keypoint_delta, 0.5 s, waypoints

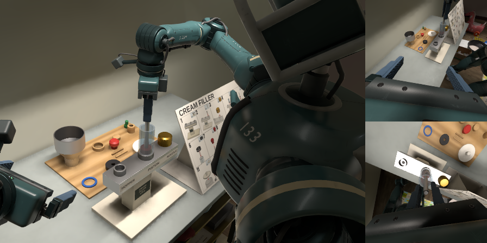R -51 438 743, -1 100 1, -1 -1 100, 25. L -206 386 401, 8 56 82, 94 24 -25, 110. Base. Camera 761, 5 52 85, 100 -10 0

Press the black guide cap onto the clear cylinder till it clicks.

R489463515489500502491500502 L500500500 B500500500
